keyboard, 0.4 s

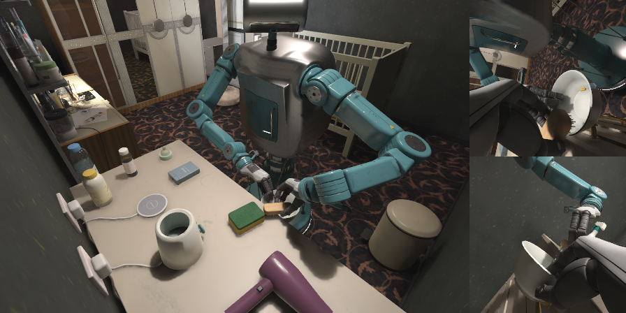R 105 645 589, 35 82 -45, 41 -56 -72, 0, tips 14 39 124, 20 52 125, 5 53 125. L 128 570 481, -43 90 -3, 9 0 -100, 28, tips 14 -24 124, 20 -67 125, 4 -68 125. Camera 1417, -2 61 79, 100 3 0

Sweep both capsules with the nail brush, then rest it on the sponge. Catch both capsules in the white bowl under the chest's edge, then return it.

L> a5 w3 e14 x15
